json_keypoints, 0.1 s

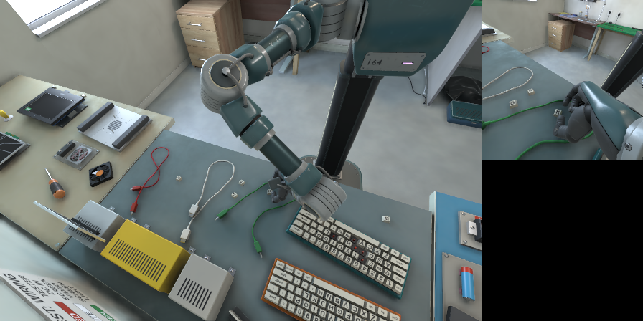R 403 -246 18, 7 -48 -87, -99 -15 0, 11, tips 17 29 106, 17 65 108, 6 44 75, -10 40 66, -22 39 59. Base. Camera 727 -189 629, -55 -23 -80, -24 96 -12
{"arm": {"points": [394.2, -188.0, 122.2, 418.2, -243.8, 17.6, 387.6, -248.3, 17.5], "thumb": [17.3, 28.5, 106.3], "index": [17.5, 64.9, 107.8], "middle": [6.3, 43.9, 74.6], "ring": [-10.0, 39.8, 65.7], "little": [-21.6, 39.1, 59.3]}, "base": [0.0, 0.0, 0.000]}

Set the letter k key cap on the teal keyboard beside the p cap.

{"arm": {"points": [395.6, -197.7, 109.7, 419.3, -253.3, 4.9, 388.4, -257.8, 4.9], "thumb": [17.3, 28.7, 106.2], "index": [17.4, 65.2, 107.5], "middle": [6.3, 43.9, 74.7], "ring": [-10.1, 39.9, 65.3], "little": [-21.1, 39.2, 59.0]}}
